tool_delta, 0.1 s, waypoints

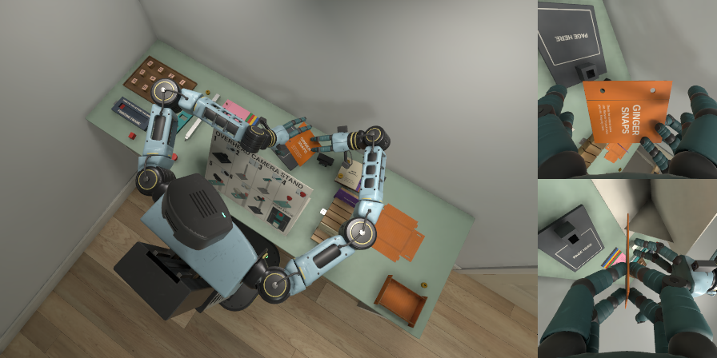R 148 1007 444, -79 58 19, -61 -70 -38, 0, tips 19 -6 131, 19 7 131, -19 6 131, -19 -7 131. L 69 1024 481, 61 70 36, 60 -71 36, 112, tips 19 76 125, 19 -76 125, -19 -76 125, -19 76 125. Base. Camera 2009, -2 95 30, 100 2 0

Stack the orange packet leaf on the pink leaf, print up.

R495499504500499501500t500510495i500484492m500485492r500514493 L501500507499500500500t500500499i500499500m500500500r500500500 B500500500
